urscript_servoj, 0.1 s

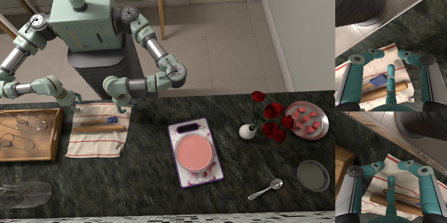R joints 82 40 -86 133 -133 114 146, 361 -152 942, 0 0 -100, 3 100 0, 34, tips 0 -25 147, 21 12 146, -22 13 147. L joints 84 37 -88 126 -132 112 141, 386 136 941, 0 0 -100, 3 100 0, 34, tips 0 25 146, 22 -12 146, -21 -12 147. Torso joints 384. Base. Camera 799 378 1899, -36 -2 -93, 6 100 -4
servoj([1.4349, 0.7061, -1.5092, 2.3134, -2.3214, 1.9813, 2.5474]) # right
rq_move(195) # right
set_thumb([0.000, -0.025, 0.147]) # right
set_index([0.021, 0.012, 0.146]) # right
set_middle([-0.022, 0.013, 0.147]) # right
servoj([1.4649, 0.6457, -1.5425, 2.2052, -2.2951, 1.9480, 2.4652]) # left
rq_move(195) # left
set_thumb([0.000, 0.025, 0.146]) # left
set_index([0.022, -0.012, 0.146]) # left
set_middle([-0.021, -0.012, 0.147]) # left
set_torso([0.384])
set_base([0.000, 0.000, 0.0000])

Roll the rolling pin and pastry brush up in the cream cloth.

servoj([1.4059, 0.7017, -1.5289, 2.3054, -2.3531, 1.9655, 2.5557]) # right
set_index([0.021, 0.012, 0.147]) # right
set_middle([-0.021, 0.012, 0.147]) # right
servoj([1.4363, 0.6463, -1.5573, 2.2023, -2.3234, 1.9287, 2.4715]) # left
rq_move(194) # left
set_middle([-0.021, -0.013, 0.147]) # left
set_base([0.000, 0.000, 0.0002])
